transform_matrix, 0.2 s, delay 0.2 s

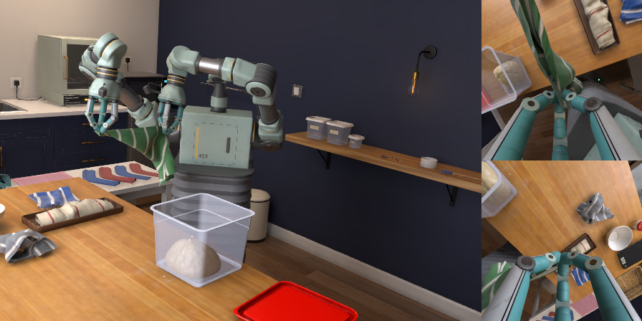R 500 -334 1264, 10 -9 -99, -33 -94 5, 0, tips 0 -9 145, 4 1 143, -6 6 144. L 326 -164 1242, 19 -14 -97, -58 -81 0, 1, tips 0 8 149, 6 -6 148, -5 -7 148. Base. Camera 1942 76 1579, -97 1 -25, -1 100 9
right matrix: 0.938 -0.334 0.097 0.500 -0.326 -0.941 -0.091 -0.334 0.121 0.054 -0.991 1.264; gripper: 0.000; thumb: 0.000 -0.009 0.145; index: 0.004 0.001 0.143; middle: -0.006 0.006 0.144
left matrix: 0.792 -0.580 0.192 0.326 -0.563 -0.815 -0.138 -0.164 0.237 0.001 -0.972 1.242; gripper: 0.001; thumb: 0.000 0.008 0.149; index: 0.006 -0.006 0.148; middle: -0.005 -0.007 0.148
base: 0.000 0.000 0.000

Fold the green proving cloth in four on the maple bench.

right matrix: 0.935 -0.335 0.116 0.505 -0.323 -0.939 -0.117 -0.333 0.148 0.072 -0.986 1.297; thumb: 0.000 0.001 0.140; index: -0.004 -0.002 0.138; middle: 0.004 -0.002 0.137
left matrix: 0.761 -0.535 0.366 0.364 -0.479 -0.845 -0.238 -0.195 0.437 0.006 -0.899 1.212; gripper: 0.004; thumb: 0.000 -0.008 0.140; index: -0.009 0.005 0.137; middle: 0.010 0.006 0.136
